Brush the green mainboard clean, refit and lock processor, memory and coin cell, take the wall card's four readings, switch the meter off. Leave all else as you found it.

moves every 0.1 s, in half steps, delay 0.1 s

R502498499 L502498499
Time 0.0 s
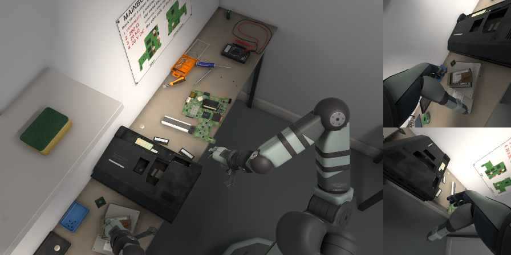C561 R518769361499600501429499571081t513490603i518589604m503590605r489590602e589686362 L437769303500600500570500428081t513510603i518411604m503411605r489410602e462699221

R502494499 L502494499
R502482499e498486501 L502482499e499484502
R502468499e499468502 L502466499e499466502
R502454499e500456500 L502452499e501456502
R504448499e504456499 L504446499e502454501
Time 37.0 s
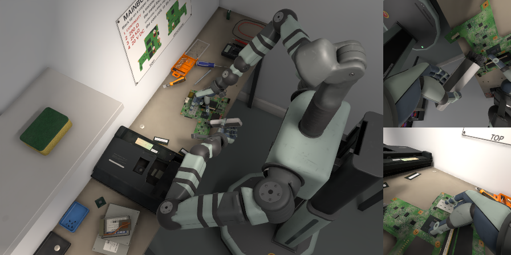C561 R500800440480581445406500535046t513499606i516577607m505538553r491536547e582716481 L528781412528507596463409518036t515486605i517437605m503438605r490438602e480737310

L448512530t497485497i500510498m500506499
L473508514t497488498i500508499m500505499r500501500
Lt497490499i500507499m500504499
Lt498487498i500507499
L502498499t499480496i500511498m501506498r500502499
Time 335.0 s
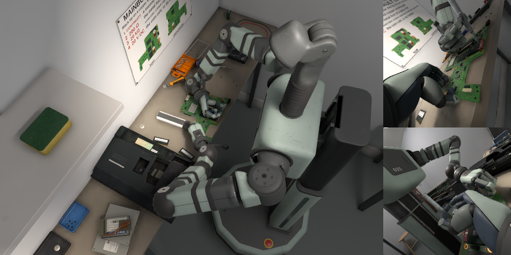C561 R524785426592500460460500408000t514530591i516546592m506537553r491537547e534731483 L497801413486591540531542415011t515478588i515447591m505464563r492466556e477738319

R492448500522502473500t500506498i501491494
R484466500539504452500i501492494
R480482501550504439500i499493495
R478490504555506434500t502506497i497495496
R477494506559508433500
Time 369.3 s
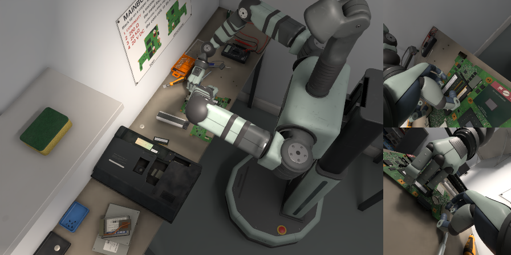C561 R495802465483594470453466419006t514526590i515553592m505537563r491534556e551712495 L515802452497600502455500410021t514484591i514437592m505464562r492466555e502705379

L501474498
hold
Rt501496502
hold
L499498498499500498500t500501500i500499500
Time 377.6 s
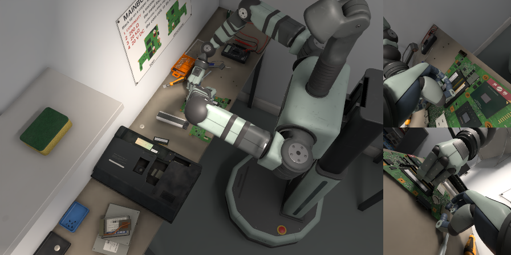C561 R495802465483594471453466419007t515525588i515553592m505537563r491534556e551712495 L514801450499600498458498409000t514467591i516458591m505464558r492465551e502703378

Lt499528506i497470506m500500504r500501504
Rt499497501 Lt499522503i498479502
Rt499497501 Lt499519500
Lt500514499
Rt499497502 Lt500511499
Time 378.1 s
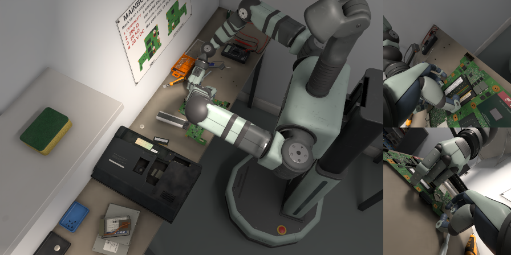C561 R495803465483594470453466419008t515524588i515553592m505537563r491534556e551713495 L514800450499600499458498409036t512493597i513426598m505464562r492466555e502703378

hold
Rt499498501
Rt499497501 Lt500501500
Rt499498500 Lt500499501
Rt499497501 Lt500498501
Rt499498500 Lt500497501
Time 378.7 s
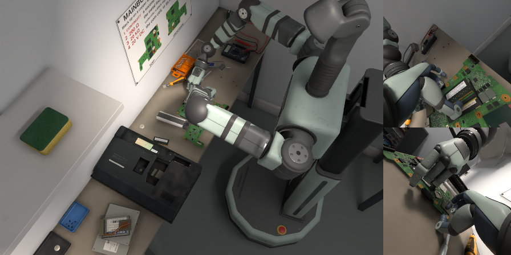C561 R495803465483594470453466419009t515523589i515553592m505537563r491534556e551713495 L514801450499600498458498409046t512503597i512425598m505464562r492466555e502703378

Rt499497501 L499490498t500496500
Rt499498500 L495470495501500498500t500495500
Rt499498501 L484450494e493474475
L472442489504500499500
L472450489504500499500
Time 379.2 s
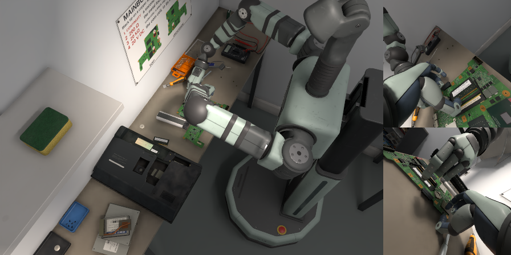C561 R495803465483594470453466419010t515522589i515553592m505537563r491534556e551713495 L511794449500600499458499409041t512498597i512425598m505464562r492466555e502700375

L484474494
hold
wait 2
L501498498
hold
hold
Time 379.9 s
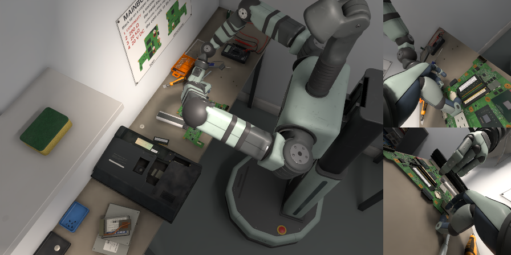C561 R495803465483594471453466419010t514522589i515553592m505537563r491534556e551713495 L508789448500600500458500409041t512497597i512425598m505464562r492466555e501696372

hold
hold
hold
hold
hold
hold
hold
Rt499498500
hold
hold
hold
hold
hold
Rt500497501
Rt500498500
hold
hold
Rt499497502
Rt500498501
hold
hold
hold
hold
Rt499498501
hold
hold
Rt499498500
hold
hold
hold
hold
hold
hold
hold
hold
hold
hold
hold
hold
Rt500497501
hold
hold
hold
hold
hold
hold
hold
hold
hold
hold
hold
hold
Rt499497500
hold
hold
hold
hold
hold
Rt500497501
hold
hold
hold
hold
Rt500497501
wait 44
Rt499497500
hold
hold
hold
hold
Rt500497501
hold
hold
hold
hold
hold
hold
hold
hold
hold
hold
hold
hold
hold
hold
hold
hold
hold
hold
hold
hold
hold
hold
hold
Rt501497500
hold
hold
hold
Rt500498501
hold
hold
hold
hold
hold
hold
hold
hold
hold
hold
hold
hold
hold
hold
hold
hold
hold
hold
hold
hold
Rt499498500
hold
hold
hold
hold
hold
hold
hold
hold
hold
hold
hold
hold
Rt500498501
hold
hold
hold
R503486495500504500500 Lt500497496i500503496
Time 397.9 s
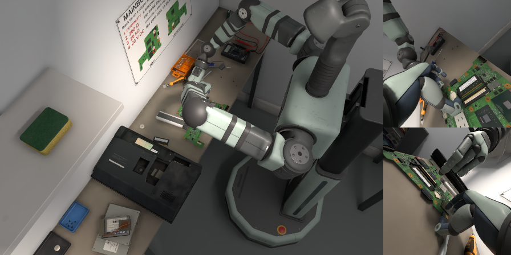C561 R495803465483594471453466419012t514520590i515553592m505537563r491534556e551712495 L508789448500600500458500409041t512497597i512425598m505464562r492466555e501696371

R501474487500508500500 Lt500495494i500505494
R496482476500514500500t500502500 Lt500495495i500505494
R496498470500518500500t500506500 Lt501495497i501504497
R496512478t500507500 Lt501494498i501504498
R499520490t501506500 Li501504500
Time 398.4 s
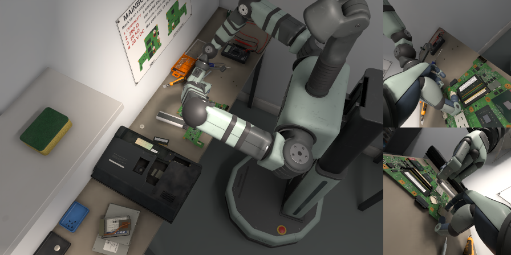C561 R494800461481594472445466423012t514520590i515553592m505537563r491534556e551707494 L508789448500600500458500409032t512492592i513431592m505464562r492466555e501696371

R501516498500502500500 Li500505500
Rt500501501 L501502498t500495500i500505500
R502504499500500500500t500500501 L507510496500504500500i500505500
R501504498 L511516495500506500500i501505500
L513520494500508500500t501498500i501505500
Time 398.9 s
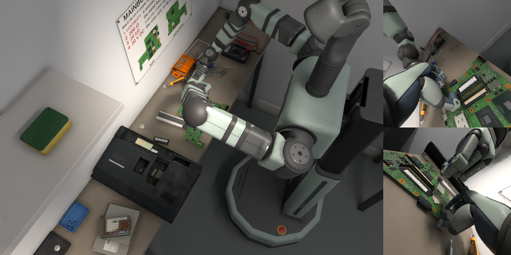C561 R494802460480594473444466425004t515528589i515553592m505537563r491534556e550709494 L508790448500600500457500410021t513484590i514438591m505464562r492466555e501696372

Rt500498501 L513522494500508500500i501505500
Rt500498502 L513522494500508500500t501498500i501505500
Rt500497502 L513520494500508500500t500496500i500505500
L513520494500508500500t500496500i500505500
Rt500496502 L514520496500508500500t500496500i500505500
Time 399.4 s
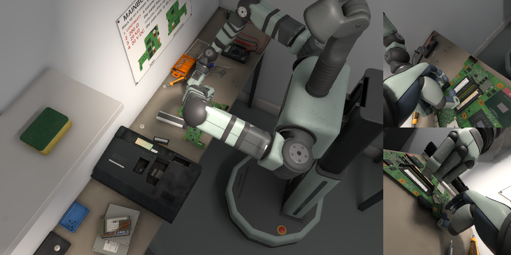C561 R494802460480594473444466424004t515528590i515553592m505537563r491534556e550709494 L512795447500600500450500413014t514481591i515445592m505464562r492466555e501700374

L510512497t501496500i501505500
Lt500496500
Rt500496502 Lt500496500
Lt500496500i500501500
Rt500496503 Lt500496500
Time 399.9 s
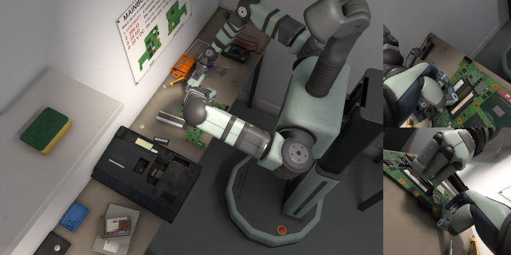C561 R494802460480594473444466424004t515528590i515553592m505537563r491534556e550709494 L513798446500600500447500415005t514475591i516452592m505464562r492466555e501702375

Rt500495503 Lt500496500
L499500498t500500499i500501500
L497506497t500498498i500503498r500500499
L497514495t500499500i499500500r500500501
L497518495t500499500i500501500r499500500
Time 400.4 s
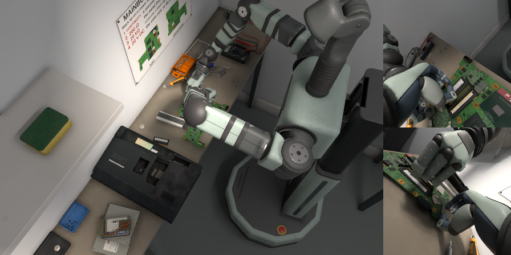C561 R494802460480594473444466424005t515527591i515553592m505537563r491534556e550709494 L513799446500600500448500415000t514471590i516453591m505464562r492466555e501702375

L499516496t501497499i501503499m500500499r500500499
L499510498t500499500i500499500m500500501r500500501
Lr500500501
Rt500496501 Lr500500501
Rt499496501 L501500498
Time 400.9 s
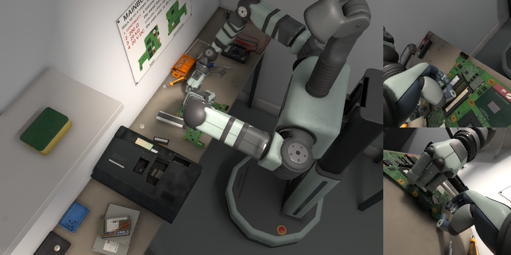C561 R494802460480594473444466424005t515527591i515553592m505537563r491534556e550709494 L512802446500600500447500415000t515469590i516453591m505464562r492466556e501705375

hold
L501502498
hold
L500502500
Li500500501
hold
L501502498
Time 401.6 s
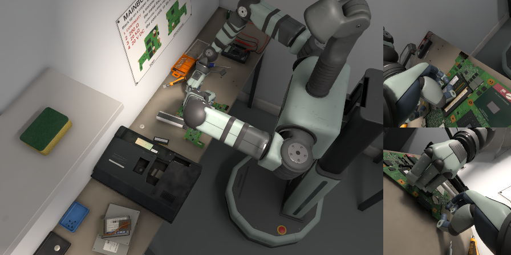C561 R494802460480594473444466424006t514526590i515553592m505537563r491534556e550709494 L512802446500600500447500415000t515469590i516453591m505464563r492466556e501705376

Lt500500501
Rt500497501 L501502498500502500500
L501504498i499498502
L499504498
L499506498t500500501
Rt501497502 L497506497
hold
Rt501498501 L497506495i499498502
L496506493
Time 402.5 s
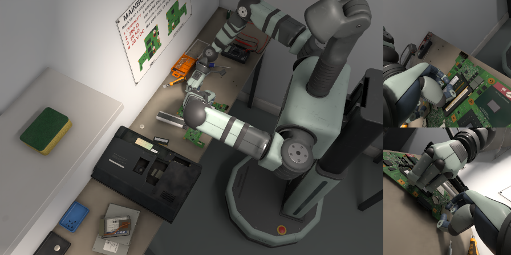C561 R494802460480594473444466424006t514526590i515553592m505537563r491534556e550709494 L512802446500600500447500415000t515469590i515453591m506464563r492466556e501705376

Li499498502
Li499498502
Rt501498501
hold
Lt500502501i499497502
L499498496
L501488496
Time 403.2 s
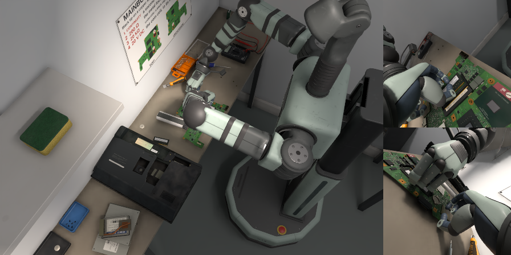C561 R494802460480594473444466424005t514527589i515553592m505537563r491534556e550709494 L512802446500600500447500415000t515468590i515452591m506464563r492466556e500705375

L492468494i499498502
Rt501497501 L480450487t500500499i500501500
L470444479i500502499
L467446476
Rt501498501 L474462482i500501499
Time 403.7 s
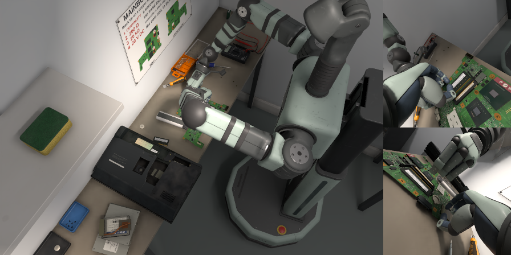C561 R494802460480594473444466424005t515527589i515553592m505537563r491534556e550709494 L507792443500600500447500415000t515470590i515451593m506464563r492466556e500698371

L487482491
L499496498500500500500
hold
Rt500498501 L501500498t500501500i500499499
L488498487500486506500t500504500i500496499e496496485
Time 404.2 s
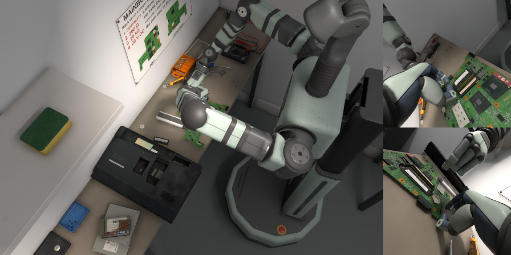C561 R494802460480594473444466424005t515527589i515553592m505537563r491534556e550709494 L505789442500600500447500415000t515469590i515452592m506464563r492466556e500695369

L469494471497466513500t500508501i499492500e496480470
Rt499498501 L448488454494444522500t500510501i499490500e500464463
L433486441491428529500t499511500i498489500
L425488435492420533500t499510501i499491500
L420494434492418533500t499507500
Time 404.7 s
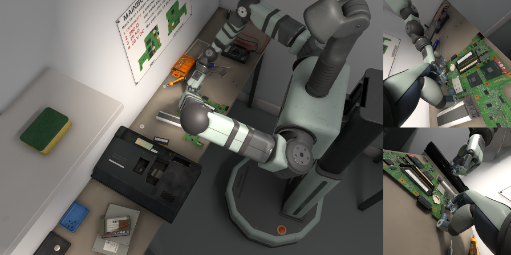C561 R494802460480594473444466424005t515527589i515553592m505537563r491534556e550709494 L492787431484598492490490401017t514481591i514440591m506464563r492466556e500688362

L418504435490416534500
L421516436490416534500t500501499
L421524436490418534500
L419532437490418534500e505558571
L429530444491428529500
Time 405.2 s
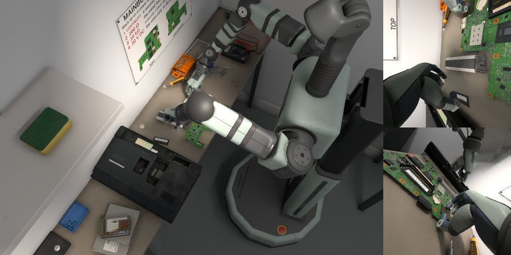C561 R494802460480594473444466424005t515527588i515553592m505537563r491534556e550709494 L470790413471590466563491423024t514486590i514436592m506464563r492466556e504686369

L445526457492442525500
L468516471496464516500
L489508489498484507500
hold
hold
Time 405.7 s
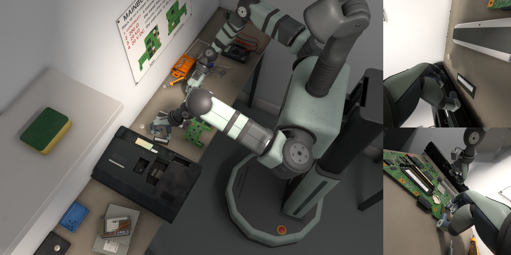C561 R494802460480594473444466424005t515527588i515553592m505537563r491534556e550709494 L459794406473584452587500451024t514486590i514436592m505464563r492466556e505698380

Rt500499501 L502522493
L503544489
L504548491
L503536495
L501520498
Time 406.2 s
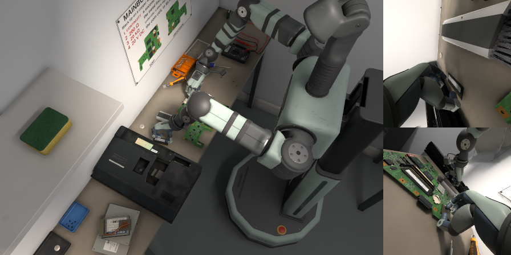C561 R494802460480594473444466424004t515528588i515553592m505537563r491534556e550709494 L460802404473584452587500451024t514486590i514436592m505464563r492466556e504703381

Rt500498501
hold
Rt500497502
L502502499t500500501
L506502509
L511502520i500499501
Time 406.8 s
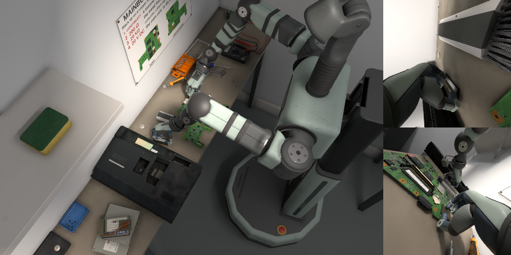C561 R494802460480594473444466424005t514527589i515553592m505537563r491534556e550710494 L459803405473584452587501451024t513486590i513436591m506464563r492466556e504705382

L513502525
L511502526i500499500
L514502527
L514502527t502501500
L514502527i500501500e507516511
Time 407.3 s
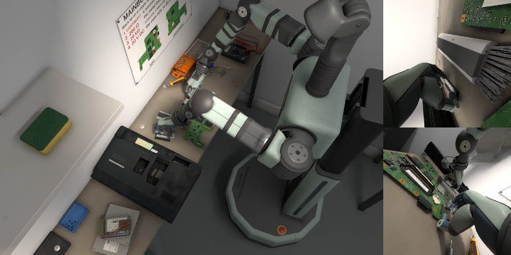C561 R494802460480594473444466424005t514527589i515553592m505537563r491534556e550709494 L462803411473584452587500451024t512486590i513435592m505464563r492466556e507707386

L511498524501502498500t503501501e501512504
L506480515501506496500e495488491
L503464503502516493500t503501501
L501468498508538483500t501500500
L501480496512558474500t499499500
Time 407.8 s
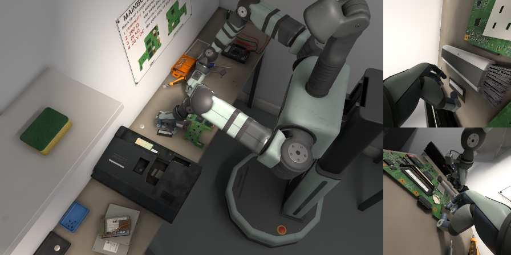C561 R494802460480594473444466424005t515527589i515553592m505537563r491534556e550709494 L464799416473585456583497444025t515487591i513436592m506464563r492466556e506705385

L500488494515570469500
Rt500497502 L500490494516574467500
L499488496517576464500
L497486497517578464500
L497488497516578467500
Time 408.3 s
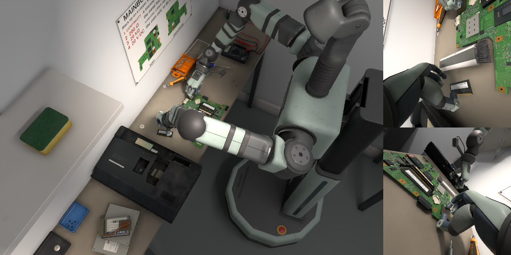C561 R494802460480594473444466424005t514527589i515553592m505537563r491534556e550709494 L464796416480597483530489405024t514486591i513436592m505464563r492466556e498693360

L497490497516572469500
L497492497514560474500
L499494496509546479500
L501498498505526488500
hold
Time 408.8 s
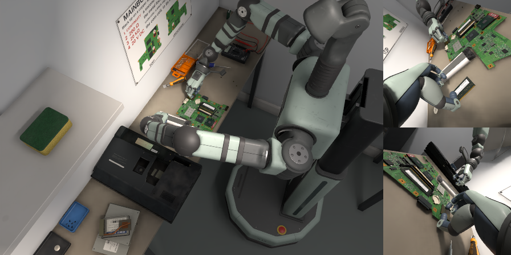C561 R494802460480594473444466424005t515527589i515553592m505537563r491534556e550709494 L464794416499600500475499403024t513486591i513436592m505464563r492466556e494701352

hold
hold
L504524491499494498500
L504546482499490498500
L504552482
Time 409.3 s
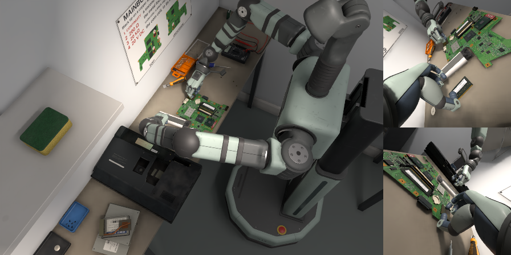C561 R494802460480594473444466424005t515527589i515553592m505537563r491534556e550709494 L464798415500600500476500403024t513486591i513436592m505464563r492466556e494704352

L502538491
L503522497
Rt500498501
Lt500500499i500499500
hold
Lt500499500i500502501
L502500499t500497501i500504501
